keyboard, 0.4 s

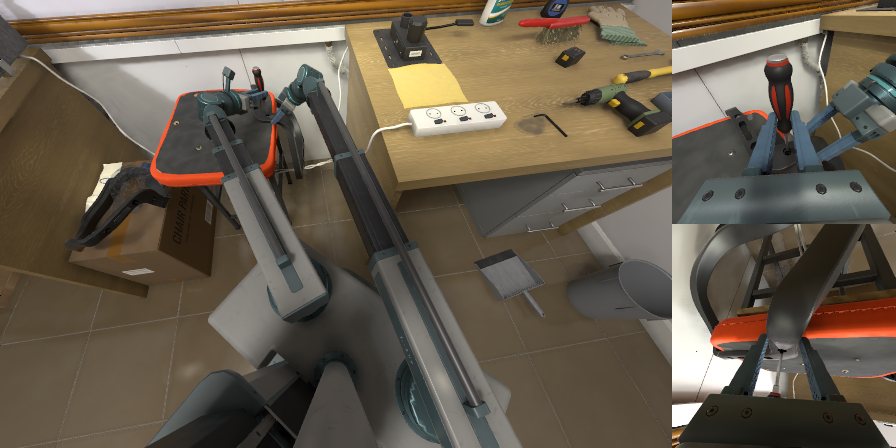R -233 619 786, -63 74 21, -27 4 -96, 47. L -270 527 797, 39 36 85, 91 0 -42, 20. Camera 1211, 0 89 45, 100 0 0

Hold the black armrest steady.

R> x9 L> a1 r1 s1 e28 x20
